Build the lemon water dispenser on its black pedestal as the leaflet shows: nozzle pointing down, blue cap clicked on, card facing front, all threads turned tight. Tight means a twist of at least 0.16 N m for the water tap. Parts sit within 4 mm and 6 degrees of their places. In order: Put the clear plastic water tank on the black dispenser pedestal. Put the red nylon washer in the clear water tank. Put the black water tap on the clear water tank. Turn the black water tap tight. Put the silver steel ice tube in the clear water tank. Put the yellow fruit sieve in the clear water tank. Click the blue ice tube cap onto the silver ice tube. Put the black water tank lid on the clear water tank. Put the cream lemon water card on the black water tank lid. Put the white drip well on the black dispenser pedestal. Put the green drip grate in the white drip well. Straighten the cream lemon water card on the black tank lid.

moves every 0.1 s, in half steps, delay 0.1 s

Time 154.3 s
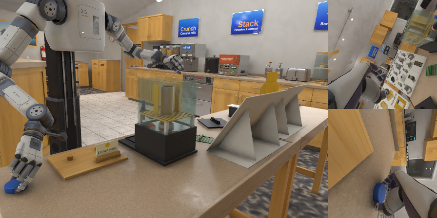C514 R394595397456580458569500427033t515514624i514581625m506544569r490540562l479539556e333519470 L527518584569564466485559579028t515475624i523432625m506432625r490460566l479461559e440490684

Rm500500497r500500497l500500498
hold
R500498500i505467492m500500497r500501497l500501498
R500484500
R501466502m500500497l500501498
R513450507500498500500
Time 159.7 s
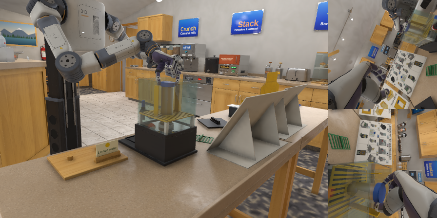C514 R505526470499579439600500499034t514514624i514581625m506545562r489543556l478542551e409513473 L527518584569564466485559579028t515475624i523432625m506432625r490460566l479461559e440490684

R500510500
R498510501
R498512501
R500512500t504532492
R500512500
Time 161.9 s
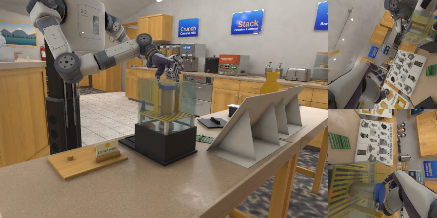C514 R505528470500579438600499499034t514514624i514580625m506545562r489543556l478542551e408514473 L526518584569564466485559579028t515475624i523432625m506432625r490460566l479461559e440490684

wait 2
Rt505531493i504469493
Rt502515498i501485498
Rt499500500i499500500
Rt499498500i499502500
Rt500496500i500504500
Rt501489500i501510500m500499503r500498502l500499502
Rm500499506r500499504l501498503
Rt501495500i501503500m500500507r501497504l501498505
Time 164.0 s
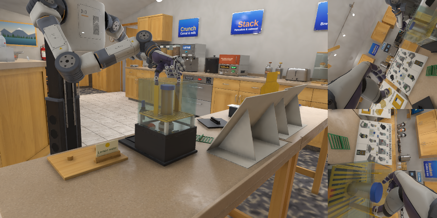C514 R505522470499579439600500499048t515504624i515590626m506544574r490540566l478539560e409513472 L530521584566568467475561575028t515475624i523432625m506432625r490460566l479461559e442494681

R462434474508504481500 L546532498484478525500
R438460459513506470500 L548534496483476528500
R424482450513506465500 L546532495483476528500
R423488448515508463500 L546532495483476528500
R424496450515508463500 L550534497482476526500
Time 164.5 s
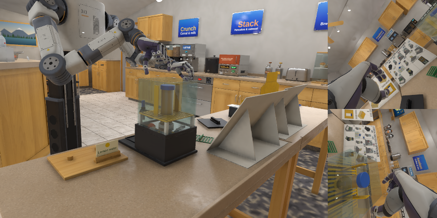C514 R491512460517583447597476493048t515504624i515590626m506544574r490540566l478539560e392518465 L542530583554578468446561558028t515475624i523432625m506432625r490460566l479461559e446504672

R426500453515508463500 L552536498482476526500
R426506453513506465500 L552536498483476528500
R425510452513506465500 L550534500483476528500
R425518452513508465500 L549534498483476528500
R425524452515508463500 L549536498483476528500
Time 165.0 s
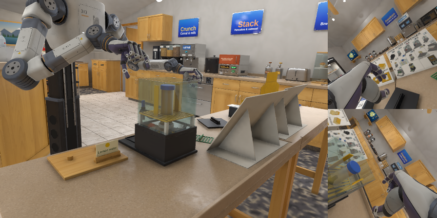C514 R473513449540580455584448482048t515504624i515590626m506544574r490540566l478539560e359522464 L555539582541584466422552535028t515475624i523432625m506432625r490460566l479461559e452513660

R426528453515506463500 L550536497483476528500
R428530452513506465500 L552536498483476528500
R433530455512508466500 L550536500482476526500
R440530461510506470500 L550536500484476525500
R451524469507504477500 L550536500485476527500
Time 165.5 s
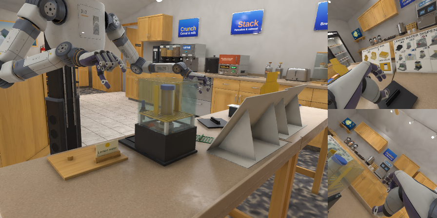C514 R457519438559571461565430472048t515504624i515590626m506544574r490540566l478539560e335522475 L566548582529587460408537513028t515475624i523432625m506432625r490460566l479461559e458516648

R465518477507504482500 L550536500483476528500
R481510489 L552536498483476528500
R495504496 L552536498485476527500
L547532499485478524500
L541530501487480523500
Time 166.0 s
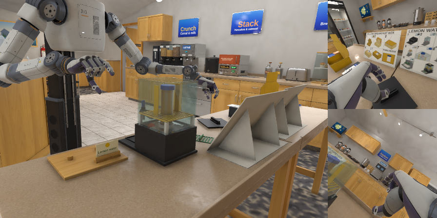C514 R451522435566566462557424468048t515504624i515590626m506544574r490540566l478539560e328523484 L579558581516586451401511487028t515475624i523432625m506432625r490460566l479461559e470515631

L533524500489484519500
L524518499493488513500
hold
L504502502498498501500
L501500502
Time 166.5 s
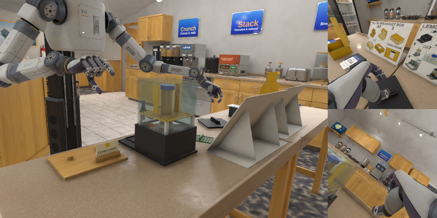C514 R451522435565566462557425468048t515504624i515590626m506544574r490540566l478539560e328523484 L584562581512584447402500479028t515475624i523432625m506432625r490460566l479461559e475511624

hold
hold
R499506498e498502497 L499504498
R499518498e498516497 L499518498e501516502
R500536500e499532498 L500536500e501532502
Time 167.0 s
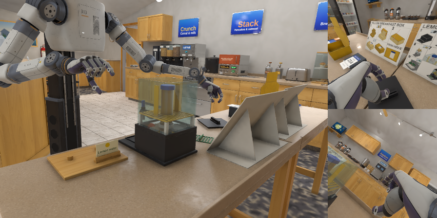C514 R451523435565566462557425468048t515504624i515590626m506544574r490540566l478539560e328524484 L584563581512584447402501479028t515475624i523432625m506432625r490460566l479461559e475512624

R501548502e500544503 L501548502e502542499
R501554502e500548507 L500554500e502544496
R500550500e501546504 L500550500e500542497
R499544498e500544500 L500544500e502542499
R499540498e500542497 L500540500e500542500
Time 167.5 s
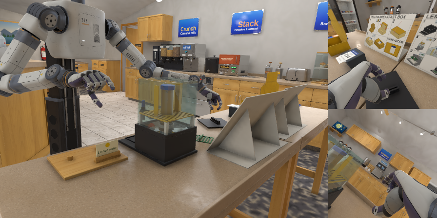C514 R451536435565566462557425468048t515504624i515590626m506544574r490540566l478539560e328536485 L584576581512584447402500479028t515475624i523432625m506432625r490460566l479461559e476523624

R500538500e500542497 L500538500e500542500
R500530500e500540493 L500530500e501542504
Re498524491 L500516500e501528504
R500502500
hold
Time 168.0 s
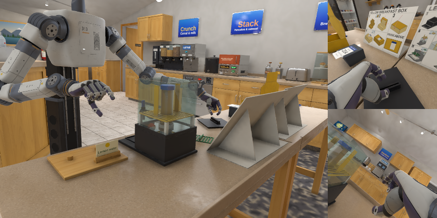C514 R451541435566565462557424468048t515504624i515590626m506544574r490540566l478539560e328543484 L584581581512584447402501479028t515475624i523432625m506432625r490460566l479461559e475531625

hold
hold
hold
Lt500501500i500497501
Lt500508502i499488503m500507496
Lt500522502i497476502m499519478
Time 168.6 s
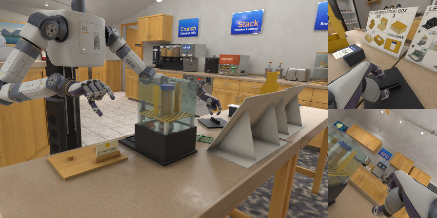C514 R451542435565566462557425468048t515504624i515590626m506544574r490540566l478539560e328543484 L584582581512584447402501479031t515477625i523428626m506434624r490460566l479461559e475531625

Lt500531499i496469498m500524460
Lt501527497i495475496m501514459
Li495486497m501504474
Lt500507498
Lm500500496
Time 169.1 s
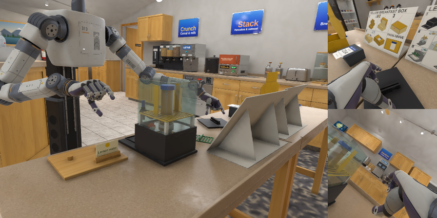C514 R451542435565566462557425468048t515504624i515590626m506544574r490540566l478539560e328543484 L584582581512584447402501479070t516511623i516395624m506456576r490460566l479461559e475531625

hold
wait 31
L500504500t500488501i499507501
L500508497t500483501i499512501
L500510497t500484501i500511500
L500510497t500486500i500507499
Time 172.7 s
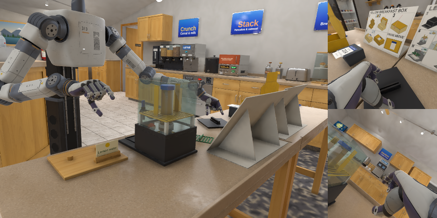C514 R451542435565566462557425468048t515504624i515590626m506544574r490540566l478539560e328543484 L584583581512584447402500479052t515499624i515407627m506456574r490460566l479461559e476531624

L500510497t500486500i500509499
L500512497500500503500t500488500i500512500
L500512497t500496500i500512500
L500514497t500498500i500505500
L499514496t500499500i500505500
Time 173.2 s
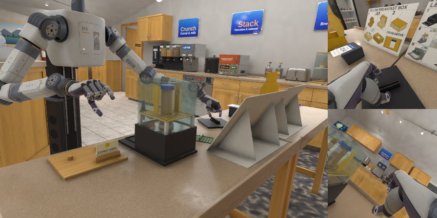C514 R451542435565566462557425468048t515504624i515590626m506544574r490540566l478539560e328543484 L584585580511584447402499479029t515483624i515422625m506456574r490460566l479461559e476530622

L500514497t500498500
L500514497t500498500i500505500
L500512497t501489498i501512498m500500498r500499498l500500498
L500512497t500496500i500504500m501500500r499500500l500501500
L502510499t500502500i500497500m500500501r500500501l500500501
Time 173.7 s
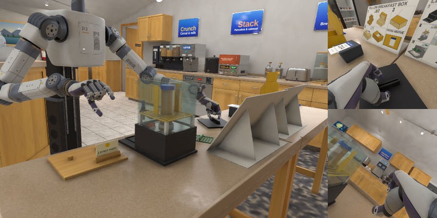C514 R451542435565566462557425468048t515504624i515590626m506544574r490540566l478539560e328543484 L584589579511584447402499479017t516476623i516432625m506456573r490459565l479461558e477530620

L500510500i499493501
L499508498
L499510498
L502508499
L502506499
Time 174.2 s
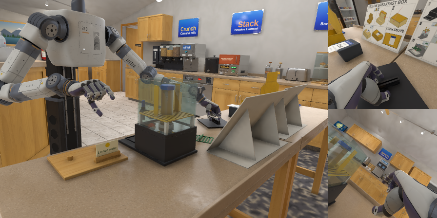C514 R451542435565566462557425468048t515504624i515590626m506544574r490540566l478539560e328543484 L584591579511584447402499479025t515481624i515426626m506456574r490460566l479461560e478529619

L502506499
hold
hold
hold
Lt500495501i500506500
hold
